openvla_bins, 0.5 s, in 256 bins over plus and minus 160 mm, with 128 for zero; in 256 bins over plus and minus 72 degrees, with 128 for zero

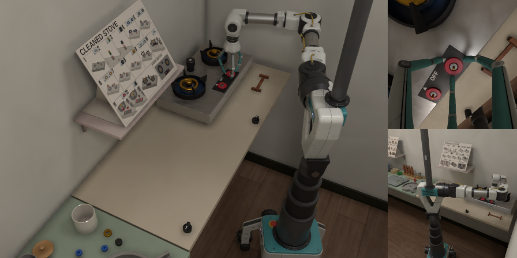R 192 -298 2214, 1 71 70, 91 28 -29, 56, tips 0 -33 199, 31 18 199, -30 17 199. Base. Camera 1434, 0 -71 -70

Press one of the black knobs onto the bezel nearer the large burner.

125 112 96 128 127 128 79 128 129 128 126 127 128 129 127 128 128 128 128
